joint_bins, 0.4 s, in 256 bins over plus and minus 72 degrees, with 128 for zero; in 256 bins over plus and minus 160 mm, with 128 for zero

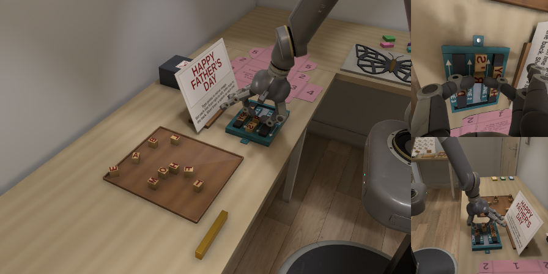R joints 16 21 -13 133 31 18 -57, 468 -191 46, 24 -4 -97, 96 -14 25, 16, tips 0 -22 158, 30 107 171, 0 18 161, -30 110 169. Torso joints 693. Camera 294 713 697, 28 -73 -63, -93 -36 0

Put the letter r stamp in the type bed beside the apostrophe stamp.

115 133 116 120 112 142 140 2 128 128 128 128 128 128 128 128 128 128 128 128 128
